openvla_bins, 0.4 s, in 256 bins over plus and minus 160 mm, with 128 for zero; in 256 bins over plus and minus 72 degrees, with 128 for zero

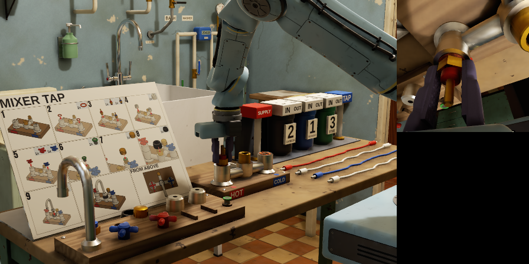R 68 60 1340, 0 98 20, 91 -8 42, 23. Base. Camera 399, 0 -98 -20

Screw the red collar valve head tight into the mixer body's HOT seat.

128 129 122 128 203 143 50 128 128 128
